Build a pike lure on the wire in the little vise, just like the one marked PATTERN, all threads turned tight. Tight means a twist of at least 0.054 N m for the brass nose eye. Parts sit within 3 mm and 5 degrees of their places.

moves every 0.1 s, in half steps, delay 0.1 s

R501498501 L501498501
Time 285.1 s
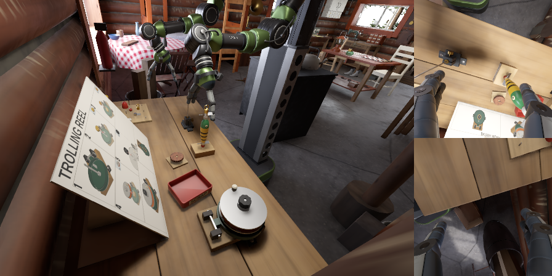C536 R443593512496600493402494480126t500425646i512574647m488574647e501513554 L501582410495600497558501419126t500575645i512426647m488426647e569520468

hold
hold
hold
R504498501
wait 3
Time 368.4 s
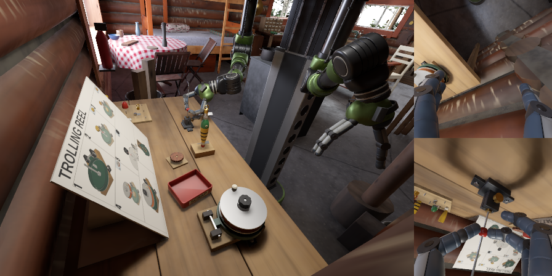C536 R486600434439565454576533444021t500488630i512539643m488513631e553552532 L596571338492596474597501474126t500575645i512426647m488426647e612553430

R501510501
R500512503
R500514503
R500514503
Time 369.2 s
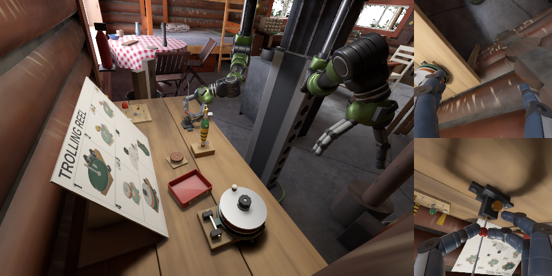C536 R486604434439565454576533444021t500488630i512539643m488513631e553552531 L596571338492596474597501474126t500575645i512426647m488426647e612553430

R501512501
R501512501
R500512503
hold
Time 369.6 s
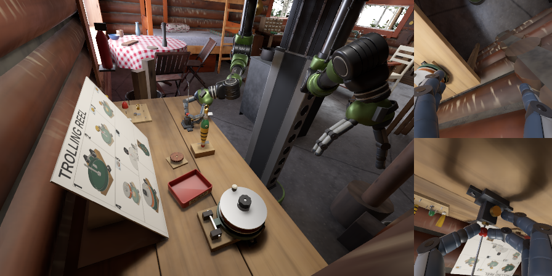C536 R486606434439565454576533444021t500488630i512539643m488513631e553552531 L596571338492596474597501474126t500575645i512426647m488426647e612553430

R499504501
R501502501i500502501
R501500501
Ri500502501
Ri500502501
Ri500503501
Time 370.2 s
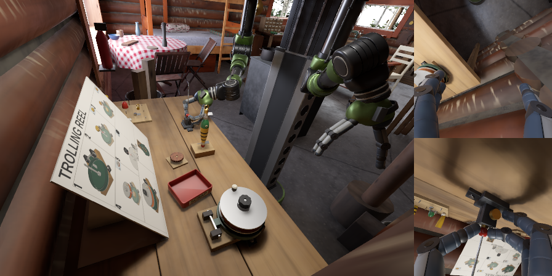C536 R486607434439565454576533444022t500488630i512540644m488513631e553552530 L596571338492596474597501474126t500575645i512426647m488426647e612553430

hold
Ri500505500
Rt500493503i500506500m500499501
Rm500497501
Rt500493503i500506500
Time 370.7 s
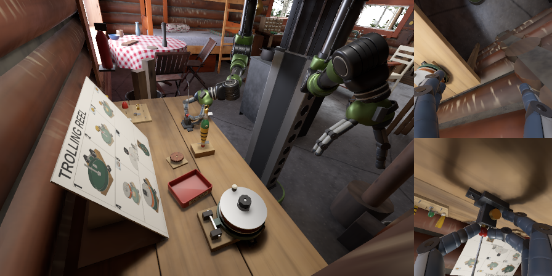C536 R486607434439565454577533444025t500485631i512541645m488513631e553552530 L596571338492596474597501474126t500575645i512426647m488426647e612553430

Rt500493503
R499500501t500496503m500497501
Rt500497502
Rt500498502i500503501
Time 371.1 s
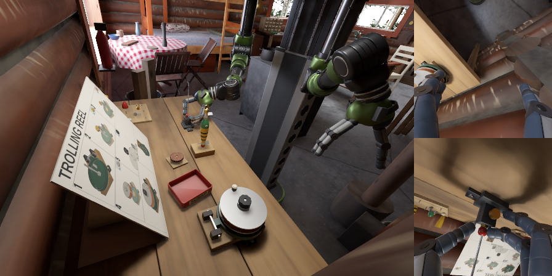C536 R486607434439565454577533444032t500478634i512542644m488512632e553552530 L596571338492596474597501474126t500575645i512426647m488426647e612553430

Rt500498502m500497501
Rt500498502i500500501
Rt500498502
Rt500497502i500501501
